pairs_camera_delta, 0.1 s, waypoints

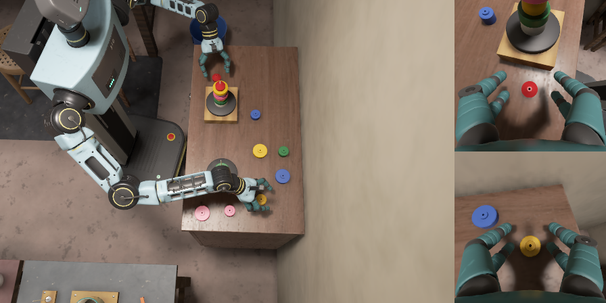R 132 167 1300, 67 36 65, -18 93 -33, 55, tips 19 -36 131, 19 36 131, -19 36 131, -19 -35 131. L -46 -327 1460, 13 82 55, -98 19 -6, 72, tips 19 44 131, 19 -44 131, -19 -44 131, -19 44 131. Base. Camera 1332, -1 -33 -94

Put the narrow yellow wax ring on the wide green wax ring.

R: position x=+2 y=+7 z=+16 rotation rx=-0.3 ry=+0.1 rz=+0.3 grip=-1 thumb thumb_x=+0 thumb_y=+0 thumb_z=+0 index index_x=+0 index_y=+0 index_z=-1 middle middle_x=+0 middle_y=+0 middle_z=-1 ring ring_x=+0 ring_y=+0 ring_z=+0 | L: position x=+0 y=+0 z=-1 rotation rx=-0.1 ry=-0.2 rz=-0.5 grip=-1 thumb thumb_x=+0 thumb_y=+0 thumb_z=+0 index index_x=+0 index_y=+0 index_z=+0 middle middle_x=+0 middle_y=+0 middle_z=+0 ring ring_x=+0 ring_y=+0 ring_z=+0 | base forward=+0 left=+0 turn_left=+0.0
